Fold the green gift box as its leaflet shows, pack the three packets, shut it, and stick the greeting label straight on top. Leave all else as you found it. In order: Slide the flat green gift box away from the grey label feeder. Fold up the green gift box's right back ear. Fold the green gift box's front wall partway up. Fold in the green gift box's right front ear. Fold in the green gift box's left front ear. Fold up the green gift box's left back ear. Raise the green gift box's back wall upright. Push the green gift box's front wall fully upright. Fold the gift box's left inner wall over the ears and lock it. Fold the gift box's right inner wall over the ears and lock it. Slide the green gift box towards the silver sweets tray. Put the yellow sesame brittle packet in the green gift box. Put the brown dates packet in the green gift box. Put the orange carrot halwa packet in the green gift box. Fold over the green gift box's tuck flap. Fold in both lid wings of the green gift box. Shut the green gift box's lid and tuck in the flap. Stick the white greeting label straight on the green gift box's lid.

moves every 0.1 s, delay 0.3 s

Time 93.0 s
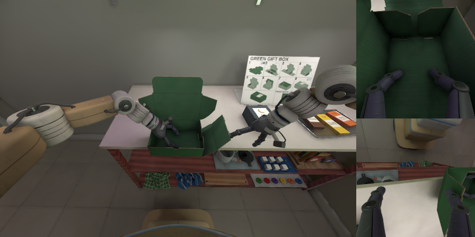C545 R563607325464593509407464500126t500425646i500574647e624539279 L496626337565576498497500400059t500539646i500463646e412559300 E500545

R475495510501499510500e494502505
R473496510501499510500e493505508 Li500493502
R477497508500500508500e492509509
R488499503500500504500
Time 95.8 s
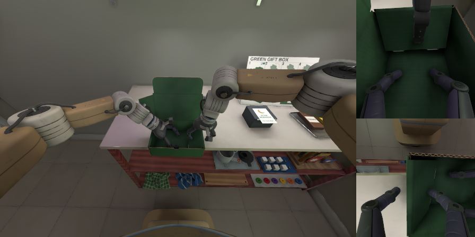C545 R522620334493599509400493503061t500461646i500538647e569533304 L497627337565576498497501400060t500538646i500462647e413560301 E500545

R500501499t500499499i500490499
Rt500502499i500486499 Lt500502500
hold
hold
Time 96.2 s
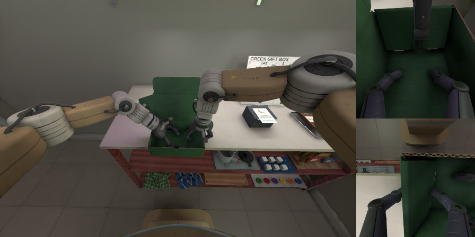C545 R522621334500600508400500503050t500471646i500538646e565531304 L497626337565576498497501400060t500538646i500462647e413560300 E500545

Rt500504499i500491499
Rt500504499i500491499 Lt500502501
Rt500505499
Rt500506499i500491498
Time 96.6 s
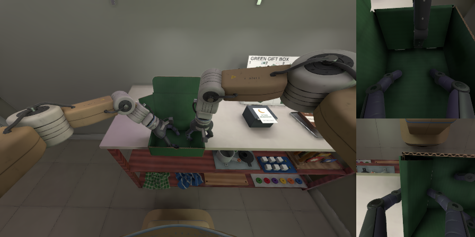C545 R522621334500600509400500503041t500473645i500531646e565531304 L497626337565576499497501400060t500538646i500462647e413560300 E500545

Rt500507499i500491498
Rt500508498i500489497
Rt500509498i500489498
Rt500511497i500489497
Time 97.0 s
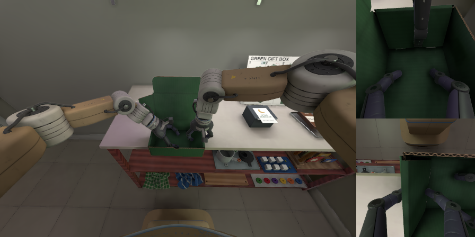C545 R522621334500600508400500503035t500475645i500527646e565531304 L497626337565576498497501400060t500538646i500462647e413559300 E500545

Rt500512497i500490498
R500502499500500500500t500514496i500490497
R500504499t500515495i500489497
R500504499t500515495i500489497
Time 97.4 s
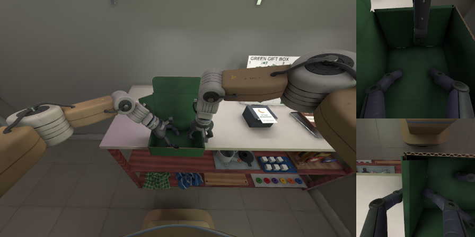C545 R522621334500600508400500503027t500477645i500520645e565531304 L496626337565576498496501400060t500538646i500462647e412559300 E500545

R500505499i500488497
R501505499t500515495i500487496 Li500491500
R501505499i500485495
R502505499t500515495i500484495
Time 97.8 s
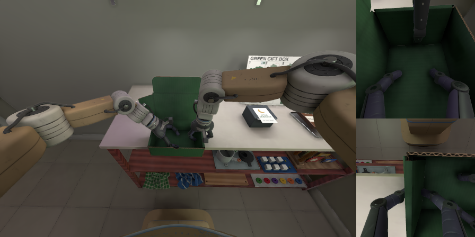C545 R523622334500600509400500503021t500480644i500518644e565532304 L496626337565576498497501400060t500538646i500462647e413559301 E500545

R502505498t500516494i500482494
R503504498 Li500494501
R503504499t500517494i500480493
R503504499t500517493i500479492 Lt500503501i500495501
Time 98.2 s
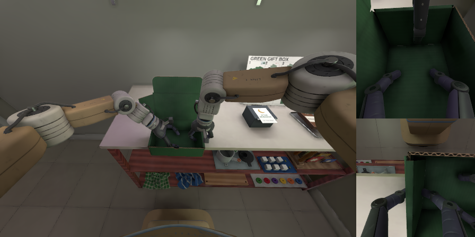C545 R523622335500600509400500503020t500481644i500518644e566532305 L497626337565576498496500400062t500538646i500460646e413559301 E500545

Rt500517493i500477491
Li500495501
Rt500518492i500475490 Li500496501
Rt500519492i500474489 Lt500503500
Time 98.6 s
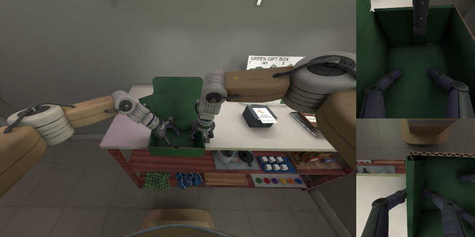C545 R524622335500600509400499503019t500483644i500518644e567532304 L497626337565576498496500400062t500538646i500460647e413559301 E500545

Li500496501
Li500497501
hold
hold
Li500497501
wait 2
R503505498 L499507497i500498501
R504505498 L499509497
R506504498 L499510497
R508503498 L499511497t500501501
R510502498
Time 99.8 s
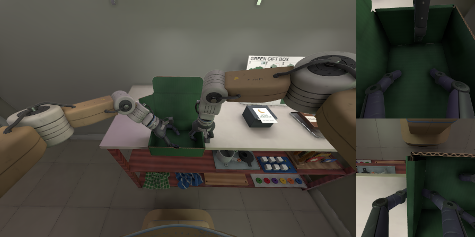C545 R524622334499600509400499503019t500483644i500518644e568532304 L497626337565576499497501400062t500539646i500461647e413560301 E500545

R511501498i500471488
hold
Rt500513493i500469487 Lt500500501
Lt500499500i500498500
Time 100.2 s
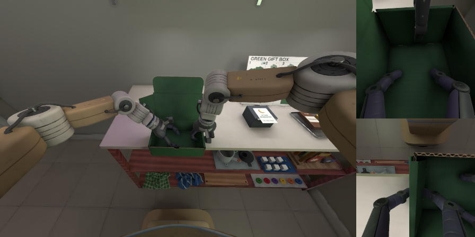C545 R525622334499600509400498503018t500487643i500522645e570532304 L497626337566575498497501400062t500540646i500461647e413560301 E500545

hold
Ri500468486
Rt500512494 Li500499501
R508501499
R507499499500500500500 Lt500497500i500504500
R506496499500500502500 Lt500493500i500509500
